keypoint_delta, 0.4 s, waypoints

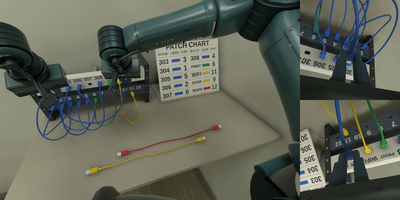R -90 240 416, -5 78 63, -100 0 -8, 13. L -305 241 324, -26 84 47, -88 -1 -48, 13. Base. Head -17 39. Camera 445, 0 63 78, 100 0 0

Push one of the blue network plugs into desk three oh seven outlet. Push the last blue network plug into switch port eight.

R446511478465498501479498492 L461504516527501515520501500 B500500500
